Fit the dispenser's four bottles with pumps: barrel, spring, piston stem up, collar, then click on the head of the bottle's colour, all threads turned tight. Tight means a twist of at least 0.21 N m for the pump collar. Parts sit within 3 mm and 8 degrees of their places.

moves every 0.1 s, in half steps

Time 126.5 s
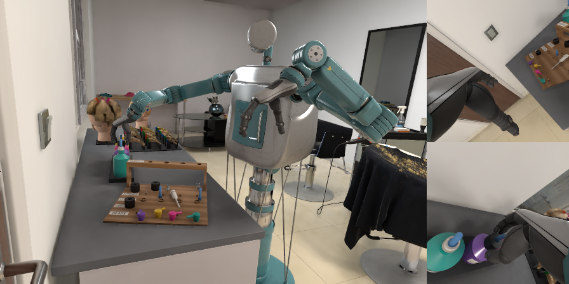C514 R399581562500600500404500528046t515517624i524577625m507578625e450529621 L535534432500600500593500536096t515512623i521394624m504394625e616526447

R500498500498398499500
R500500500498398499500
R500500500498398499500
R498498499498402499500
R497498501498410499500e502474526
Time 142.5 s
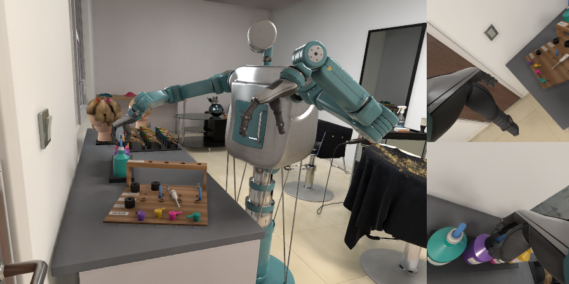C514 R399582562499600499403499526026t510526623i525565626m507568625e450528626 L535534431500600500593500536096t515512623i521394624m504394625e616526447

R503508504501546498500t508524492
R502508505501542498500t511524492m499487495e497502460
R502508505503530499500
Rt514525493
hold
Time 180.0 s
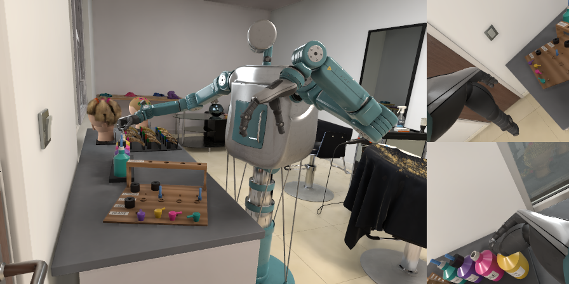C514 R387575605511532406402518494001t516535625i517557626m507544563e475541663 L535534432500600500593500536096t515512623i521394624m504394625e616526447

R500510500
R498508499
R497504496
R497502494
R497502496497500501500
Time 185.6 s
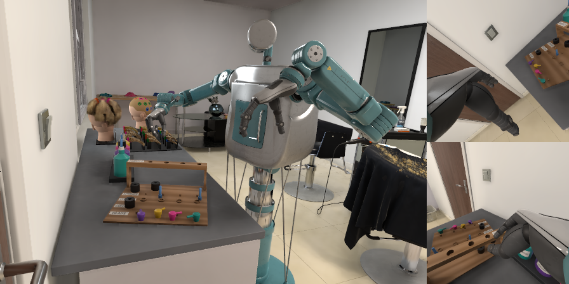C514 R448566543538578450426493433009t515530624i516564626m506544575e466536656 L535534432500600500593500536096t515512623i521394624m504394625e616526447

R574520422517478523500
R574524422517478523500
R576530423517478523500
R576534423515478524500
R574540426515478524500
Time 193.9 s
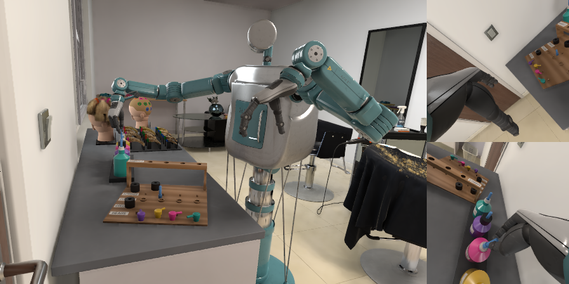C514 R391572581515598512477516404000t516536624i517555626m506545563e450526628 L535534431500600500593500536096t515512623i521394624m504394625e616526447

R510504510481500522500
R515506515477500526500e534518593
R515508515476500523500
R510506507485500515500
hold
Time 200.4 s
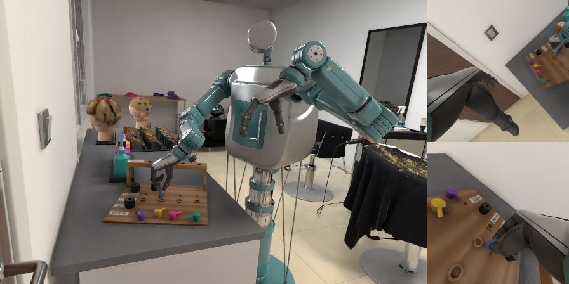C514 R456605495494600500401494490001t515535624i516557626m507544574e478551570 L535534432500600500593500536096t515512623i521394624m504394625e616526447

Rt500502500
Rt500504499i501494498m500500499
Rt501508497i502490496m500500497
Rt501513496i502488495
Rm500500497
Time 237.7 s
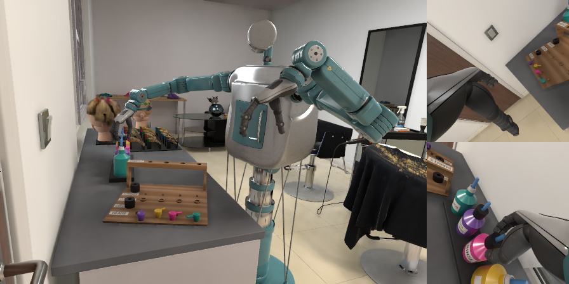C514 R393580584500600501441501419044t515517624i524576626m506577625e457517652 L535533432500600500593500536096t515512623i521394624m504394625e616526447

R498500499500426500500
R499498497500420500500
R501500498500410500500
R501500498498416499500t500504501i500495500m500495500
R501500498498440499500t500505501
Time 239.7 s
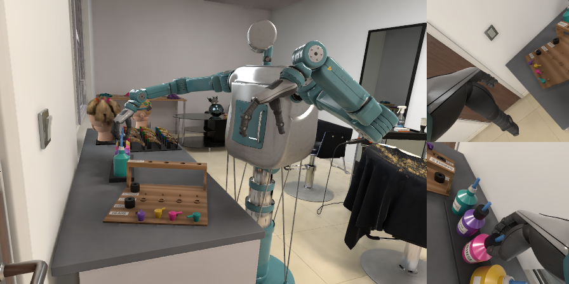C514 R393581583500600501437501422027t515526624i524567625m506568625e457518653 L535534431500600500593500536096t515512623i521394624m504394625e616526447

R500500500500580500500
R500500500500584500500
R500500500500592500500
R499500502500600500500
R500500500502604501500
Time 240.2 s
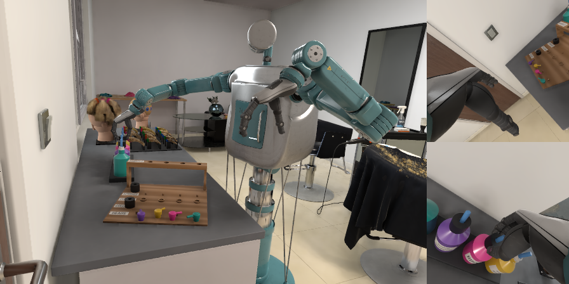C514 R393581583500600500400500499027t515526624i524566625m506568625e455521647 L535534432500600500593500536096t515512623i521394624m504394625e616526447

R500500500502606501500
R500500500500606500500t504526491e476516410
R500500500500604500500
R500500500502604501500
R500500500500602500500
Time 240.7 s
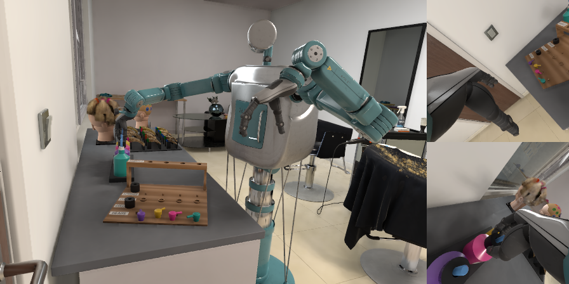C514 R393581583500600500442500582027t516525624i524566625m506567625e449526623 L535533432500600500593500536096t515512623i521394624m504394625e616526447

R500500500500598500500
R500500500500590500500t503524493i498487497m500489496
R502500501502560501500t501511498i499494499m500495499
Rt500499500i500500499m499500500
R500500500500498500500i500501500m500501500
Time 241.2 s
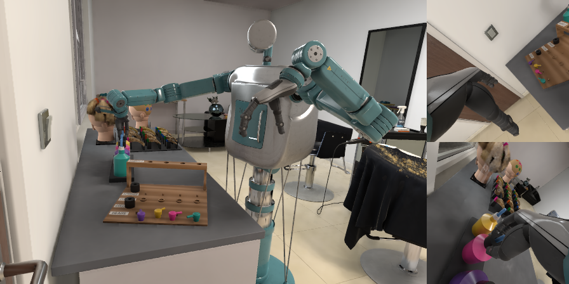C514 R393581583500600501502499600028t516525625i525567626m506568626e449526603 L534534431500600500593500536096t515512623i521394624m504394625e616526447

R500500500498488499500t500499500i500502500m500502500
R500500500500460500500t500498500i500502500m500502500e493500551
R500500500500426500500t499497500i500503500m500503500
R501502503500402500500t499493499i499508499m500508499
R499502502500394500500t499495500i499506500m500506500
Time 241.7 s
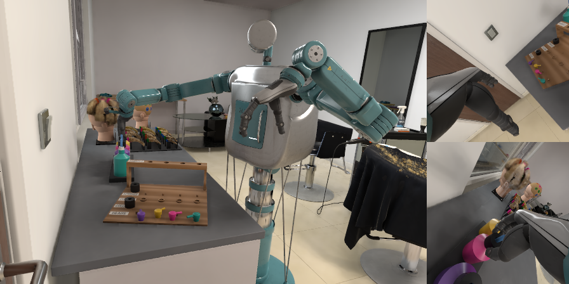C514 R393581583500600500464500593036t516521625i525571626m506572626e449526619 L535534431500600500593500536096t515512623i521394624m504394625e616526447

R500500500501392498500e511482606
R501500498499390497500m501500500
R501500498498390499500
R500500500498390499500
R500498500498392499500
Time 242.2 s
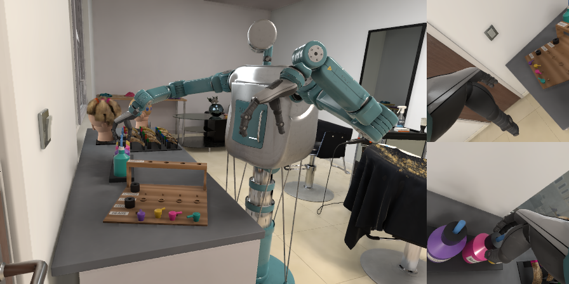C514 R393581584500600501400500509045t515517625i524577626m507576625e454522644 L535534432500600500593500536096t515512623i521394624m504394625e616526447

R500498500498398499500e521476554
R500498500498406499500
R497498501498416499500
R496498500498424499500
R496498500498428499500
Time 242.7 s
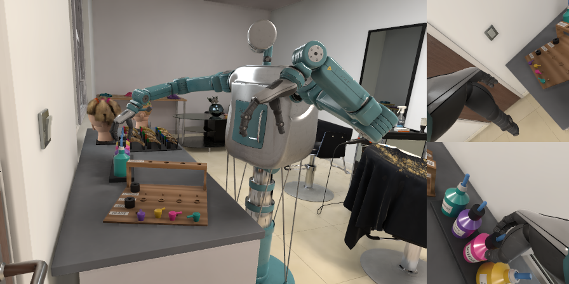C514 R394581584501600501427501432045t515517625i524577626m507576625e458518653 L535533432500600500593500536096t515512623i521394624m504394625e616526447

R496500500500426500500
R498500499500426500500e487506470
R501500498500422500500
R499498497500414500500
R501500498498410499500t500503500i500497500m500498500
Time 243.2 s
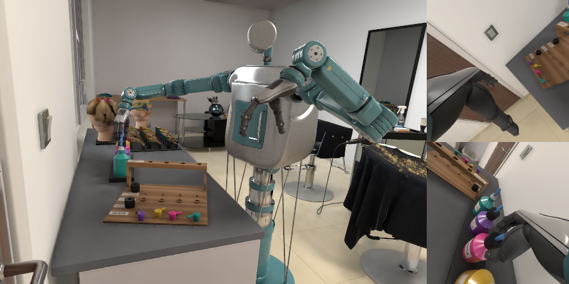C514 R393581584500600501489501401045t515517625i524577626m507576625e453521642 L535533432500600500593500536096t515512623i521394624m504394625e616526447

R501500498497428501500t500506500i500494500m500495500
R501500498500456500500i500494500
R502500501502480501500t500505500i500494500m500495500
R500500500502492501500t500505500i500494500m500495500
R499500502t500500499i500494500m500495500
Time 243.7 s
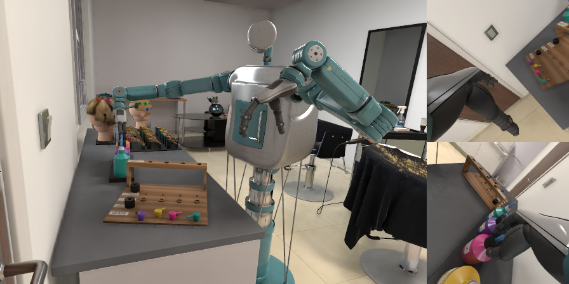C514 R393581583500600500527500404031t515523625i524568626m507569625e449522628 L535533432500600500593500536096t515512623i521394624m504394625e616526447

Rt500499500i500499500m500495500
R500500500500504500500t500506499i500496499m500498499
R499502502502532501500t501517497i499492498m499495498
R498502504502562501500t502522494i498490497m499493497
R499500502500576500500t502522494i498489497m499492497
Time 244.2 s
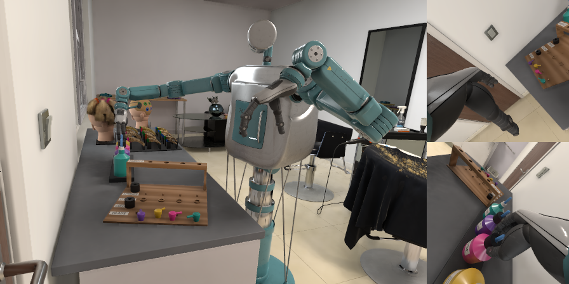C514 R393581583500600501505501400027t515525624i524567626m506567625e451522637 L535534432500600500593500536096t515512623i521394624m504394625e616526447

R500500500497580501500t502522493i498487496m500491496
R500500500499582502500t502524493i498486496m500489496
R500500500500580500500t502526492i498485496m500489496
R500500500498578499500t502525492
R502500501498576499500
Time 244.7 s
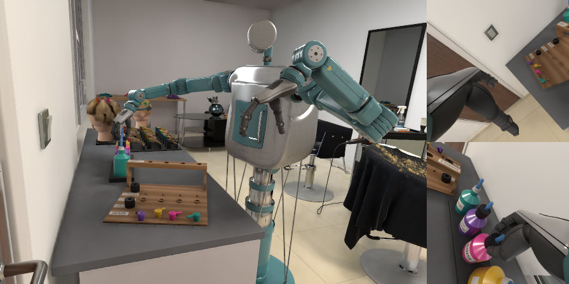C514 R393581583500600501443501418026t515526624i525566626m506567625e457519652 L535534432500600500593500536096t515512623i521394624m504394625e616526447

R502500501498578499500
R500500500500582500500
R500500500500588500500
R500500500500596500500
R500500500500604500500e474516438
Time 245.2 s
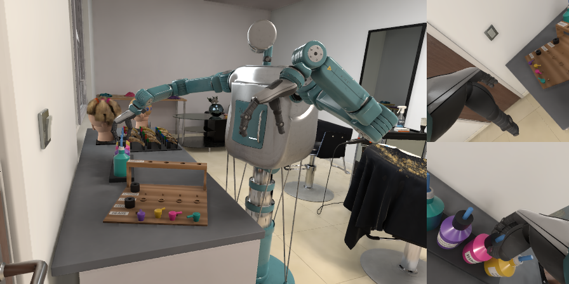C514 R393581583500600500401500489026t514526624i525566626m506567625e456520648 L535534432500600500593500536096t515512623i521394624m504394625e616526447

R500500500502606501500
R500500500502606501500
R500500500501606498500
R500500500501606498500
R500500500501604498500e489510394
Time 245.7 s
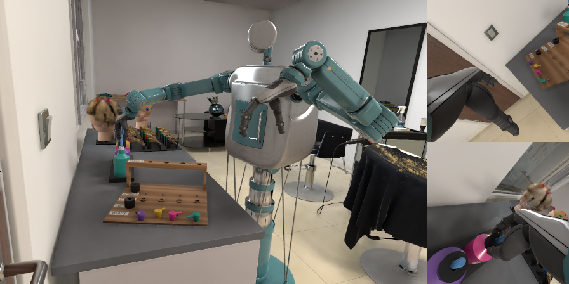C514 R393581583499600499434500575026t514525624i525566626m506567625e449526626 L535533432500600500593500536096t515512623i521394624m504394625e616526447

R502500501501600498500
R502500501501594498500t505526491i497486495
R503500499501582498500t504518495i498490497m500492497
R503500499501546498500t501505499i500497499m500498499
R503500499501510498500t499499500i501500500m500501500
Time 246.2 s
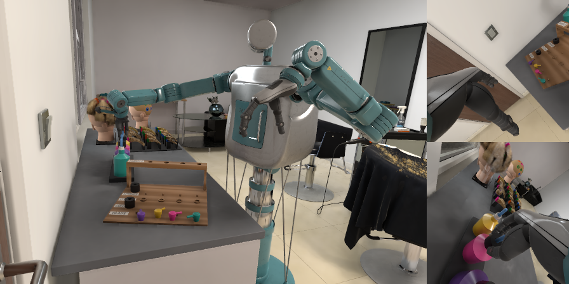C514 R393581584500600500501500600027t514525624i524566626m506567625e449526603 L535534431500600500593500536096t515512623i521394624m504394625e616526447

R503500499500494500500t499499500i500501500m500501500
R500500500500480500500t499498500i499502500m500502500
R500500500500448500500t499498500i499502500m500502500
R500500500500416500500t500494500i500507500m500506500e493500594
R500500500500400500500t501494500i500509499m500509500
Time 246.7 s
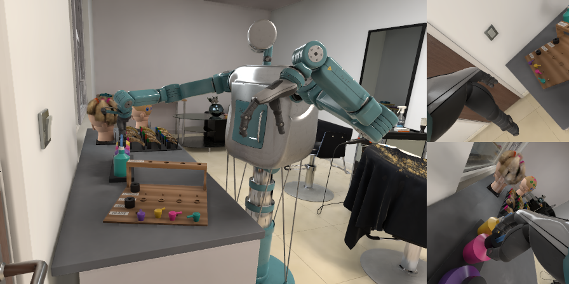C514 R393581583500600500475500597033t514522624i524570626m506571625e449527615 L535534431500600500593500536096t515512623i521394624m504394625e616526447

R502502501501394498500t501496500i499506499m500507500
R503502499501392498500m500502500
R501500498498390499500m500499500e519476601
R500500500498390499500i500499500
R500498500498392499500
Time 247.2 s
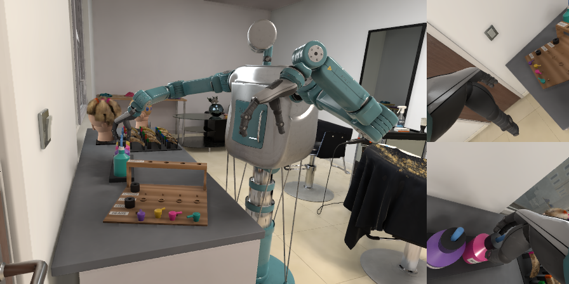C514 R393581583500600501405500531045t514517624i524577625m506577625e453522642 L535534432500600500593500536096t515512623i521394624m504394625e616526447

R500500500498394499500
R501498498498396499500
R500498500498406499500e512478529
R497498501498418499500
R494498499498426499500
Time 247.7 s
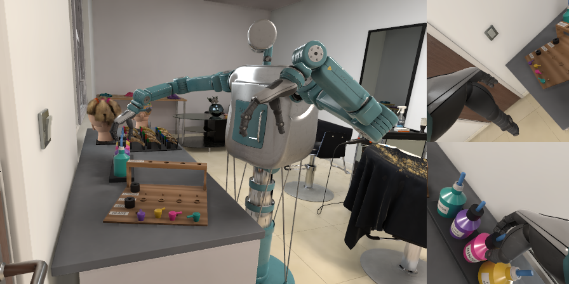C514 R394581584500600501422501437045t514517624i524576625m506577625e458517653 L535533432500600500593500536096t515512623i521394624m504394625e616526447

R496500500498428499500
R497500501500428500500
R498498499500426500500
R501500498500418500500
R501500498500406500500t501501500
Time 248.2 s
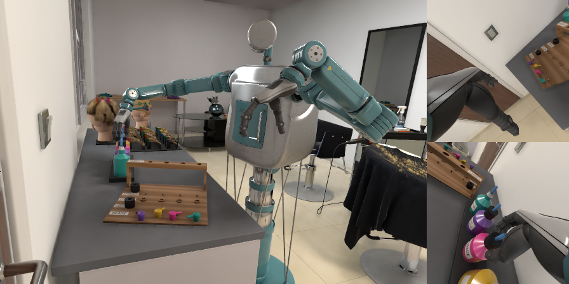C514 R393581584500600501480501402045t514517624i524576625m506577625e454521645 L535533432500600500593500536096t515512623i521394624m504394625e616526447

R501500498498418499500t501505500i500496500m500495500
R502498496498446499500
R500500500502472501500t500505500i500496500m500495500
R499500502t500505500i500496500m500495500
Ri500496500m500495500
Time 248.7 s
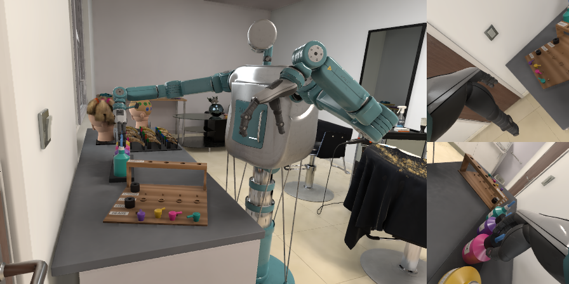C514 R393581583500600500524500403035t515522625i524572625m506571625e449523629 L535534432500600500593500536096t515512623i521394624m504394625e616526447

Rt500499500i500496500m500495500
Rt500499500i500496500m500499500
R499500502500522500500i500496501
R499502502500556500500t500502499i500501500m500499499
R499502502499578502500t501512498i499496499m500494498
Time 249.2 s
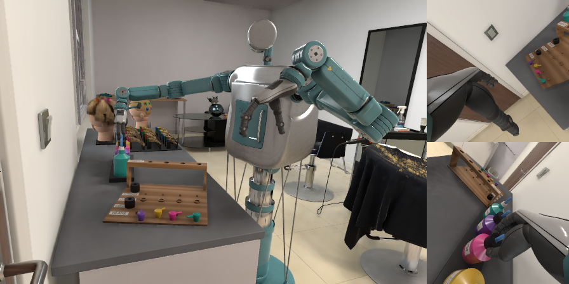C514 R393581583500600501506501400031t515522625i524567626m506568625e451523637 L535534431500600500593500536096t515512623i521394624m504394625e616526447

R501500503499584502500t502521495i498491497m500489497
R502500501500584500500t502526492i498487496m499486495e524474565
R500502500498582499500t502524492
R500500500497578501500t502525492i498486496m499486495
R502500501499574502500m500486495
